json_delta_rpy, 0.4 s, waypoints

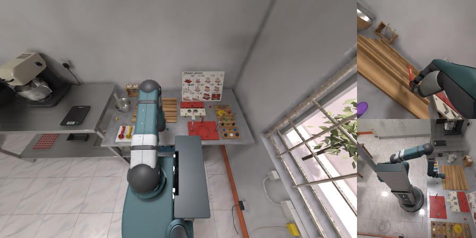R 86 -553 78, 3 -42 -91, -1 -91 42, 0, tips 16 41 124, 19 51 126, 7 44 65. Base. Head -90 53. Camera -60 99 922, 0 -60 -80, -100 0 0

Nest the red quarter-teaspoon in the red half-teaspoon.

{"arm": {"position": {"x": -25.0, "y": 149.6, "z": 7.9}, "rotation": {"roll": 1.3, "pitch": 0.0, "yaw": -2.9}, "thumb": {"thumb_x": 2.5, "thumb_y": 11.0, "thumb_z": -4.0}, "index": {"index_x": 0.1, "index_y": -12.5, "index_z": -5.0}, "middle": {"middle_x": 0.0, "middle_y": 0.0, "middle_z": -0.1}}, "base": {"forward": -0.2, "left": 0.0, "turn_left": 0.0}}
